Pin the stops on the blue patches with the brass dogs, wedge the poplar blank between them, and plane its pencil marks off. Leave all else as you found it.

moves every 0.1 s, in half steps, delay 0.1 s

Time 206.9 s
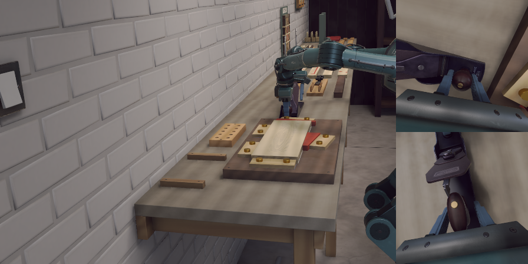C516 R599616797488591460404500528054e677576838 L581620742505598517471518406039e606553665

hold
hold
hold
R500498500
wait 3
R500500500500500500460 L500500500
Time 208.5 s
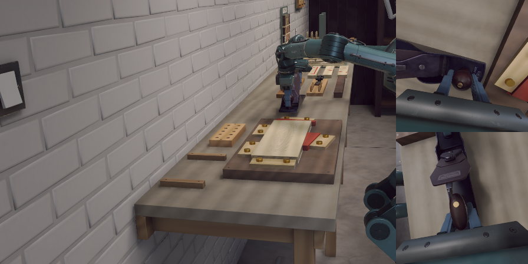C516 R604600796488590459404500529024e680570840 L585605741506599516471517406039e608544662

R564454489501500502500 L559452490e513468474
R541476493 L539474492e507482483
L515484497e503494493
Le502496499
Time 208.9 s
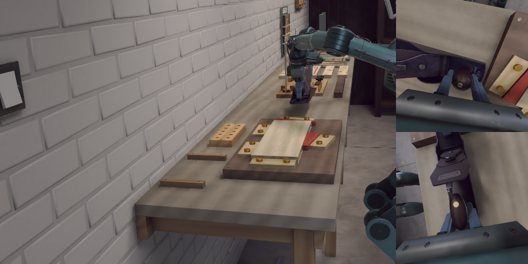C516 R612595795487590459405500530024e686569843 L593600739505599516470517406039e610540659

R502490499502498499500
hold
hold
R503490500
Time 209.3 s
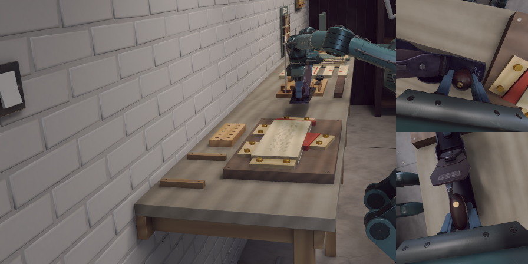C516 R612595795487590459405500530024e686569842 L593600739506598516470517406039e610540658

B500502500
B500505500
B500508500
B501511500
B501515500
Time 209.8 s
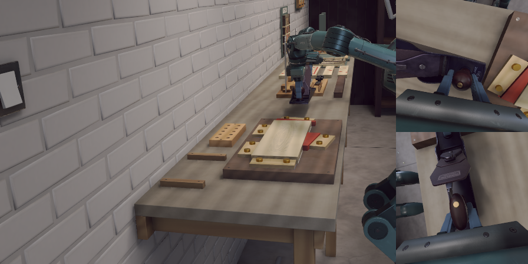C516 R611595793487590459405500530024e685569840 L592600737506598516471517406039e609540656

B501518500
B500521500
B500524500
B501527500
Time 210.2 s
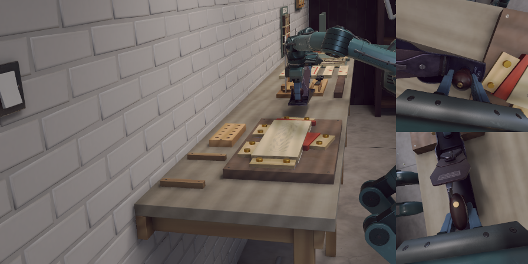C516 R608595785487590459405500530024e682569832 L590600730506599516470517406039e606540648

B501529500
B501531500
B501534500
B501536500
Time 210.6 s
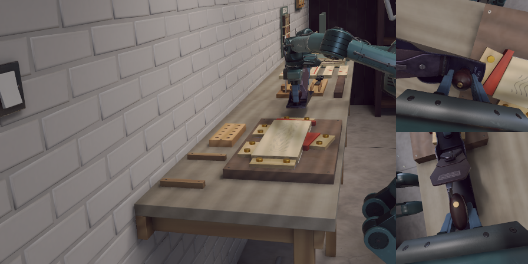C516 R604595773487590459405500530024e677569819 L585600718506599516470517406039e602540635

B501537500
B501538500
B502539500
B502540500
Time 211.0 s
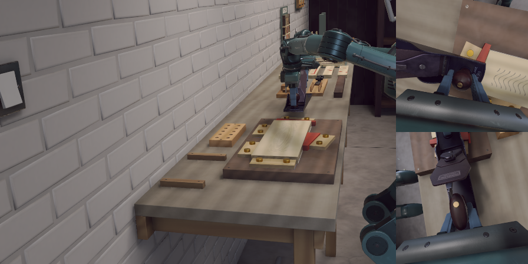C516 R599595759487590459405500530024e672569804 L580600703506599516470517406039e596540620

B501540500
B501541500
B501541500
B502540500
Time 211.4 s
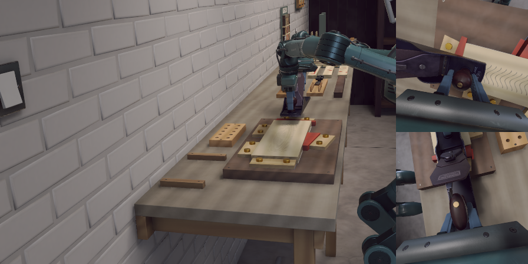C516 R593595742487590459405500530024e666569788 L574600687506598516470517406039e591540604

B501539500
B501538500
B501538500
B502536500
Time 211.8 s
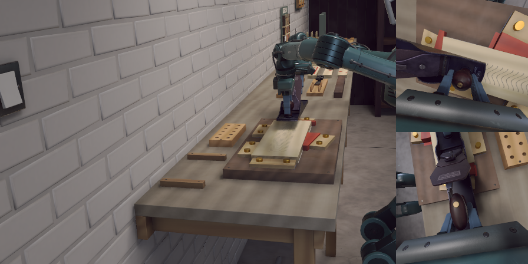C516 R588595727487590459405500530024e661569773 L569600672506598516470517406039e585540589

B501534500
B501532500
B501530500
B501527500
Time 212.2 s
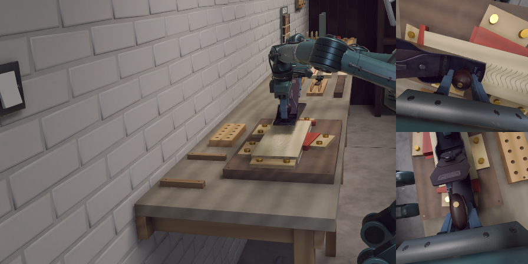C516 R583595714487590459405500530024e656569760 L564600658506598516470517406039e580540576

B501524500
B501522500
B500519500
B500516500
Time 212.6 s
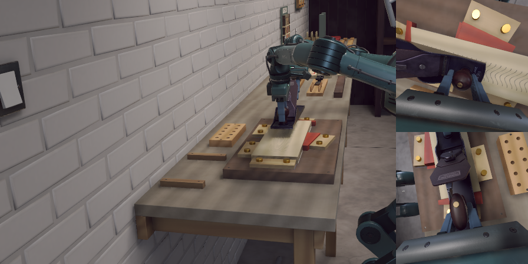C516 R579595704487590459405500530024e653569751 L560600649506598516470517406039e577540567

B500512500
B501509500
B500505500
hold
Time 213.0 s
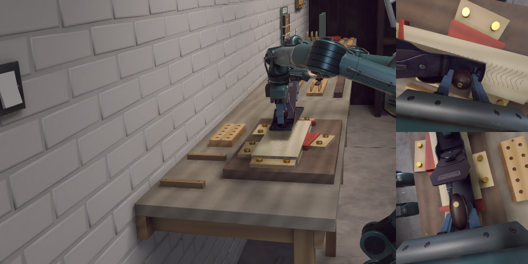C516 R578595699487590459405500530024e652569747 L559600644506598517470517406039e576540563

hold
hold
hold
hold
